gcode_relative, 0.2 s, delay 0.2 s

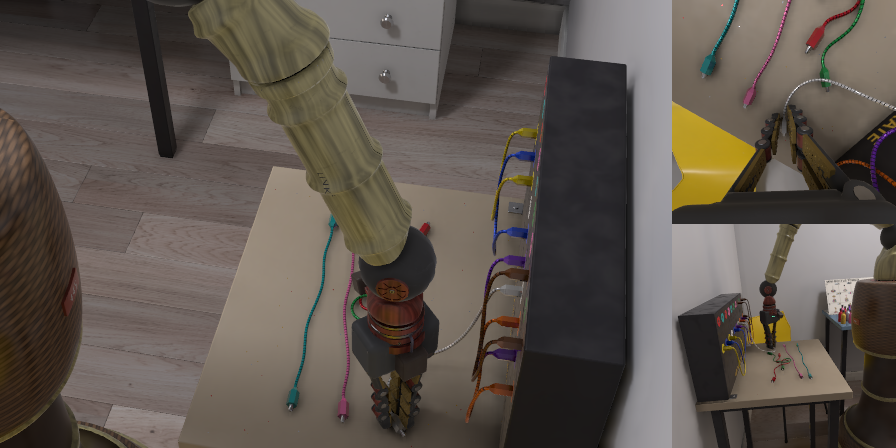R 615 -84 780, 2 -2 -100, 85 53 0, 12. Camera 603 -798 1878, -5 68 -73, 100 7 -1

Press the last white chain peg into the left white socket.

G91 G1 X3.9 Y4.1 Z42.5 A0.0 B0.0 C4.6 S0.2
